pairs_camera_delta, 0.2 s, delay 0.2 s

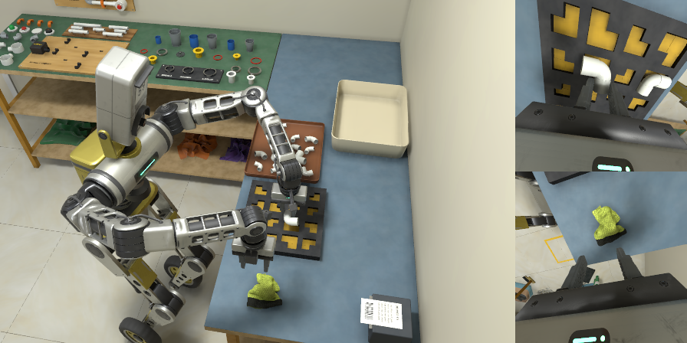R -8 265 1271, 2 68 73, 98 13 -15, 55. L 104 139 1532, 2 68 73, -99 -10 12, 27. Base. Camera 1292, -2 -68 -73

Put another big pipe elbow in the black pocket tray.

L: position x=+1 y=+16 z=+19 rotation rx=+0.0 ry=-0.3 rz=-0.4 grip=-27 | base forward=+0 left=+0 turn_left=+0.0
